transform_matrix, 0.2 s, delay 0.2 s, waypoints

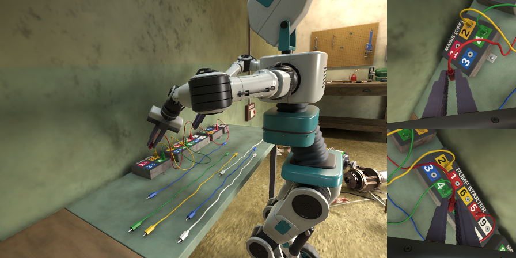R 507 41 169, 56 13 -82, 66 -67 34, 13. L 514 362 169, 63 1 -78, -61 -61 -50, 13. Base. Camera -111 942 450, 55 -79 -27, -83 -56 -7
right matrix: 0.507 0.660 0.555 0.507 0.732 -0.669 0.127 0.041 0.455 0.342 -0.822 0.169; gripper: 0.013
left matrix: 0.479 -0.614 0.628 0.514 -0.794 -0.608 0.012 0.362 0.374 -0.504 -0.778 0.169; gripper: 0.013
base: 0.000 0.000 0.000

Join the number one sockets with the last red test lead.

right matrix: 0.455 0.646 0.613 0.582 0.497 -0.755 0.427 0.050 0.739 0.110 -0.665 0.174; gripper: 0.000
left matrix: 0.519 -0.639 0.567 0.581 -0.574 -0.753 -0.322 0.334 0.633 -0.159 -0.758 0.172; gripper: 0.000
